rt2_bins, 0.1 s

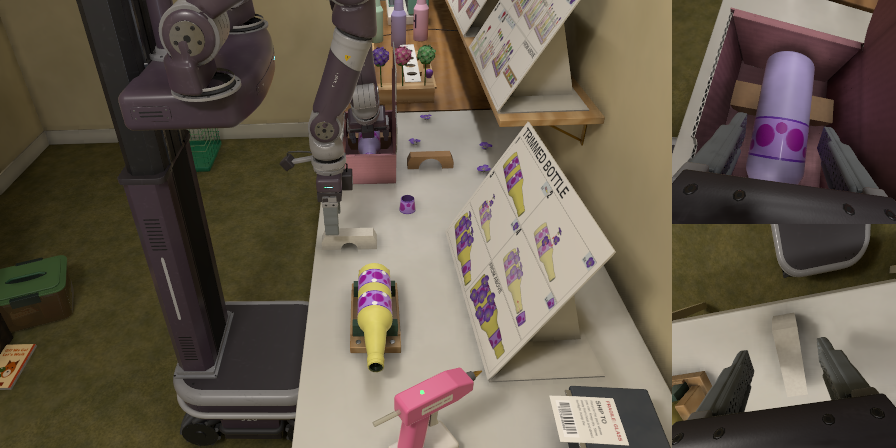R 283 -195 76, 0 -1 -100, 0 100 -1, 70. L 364 226 60, 5 61 -79, 100 -1 6, 78. Base. Camera 370 -1209 777, -6 82 -57, 100 4 -5

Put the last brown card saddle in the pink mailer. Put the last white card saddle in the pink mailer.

0 128 128 128 128 128 128 66 126 123 145 127 123 130 55 128 128 128
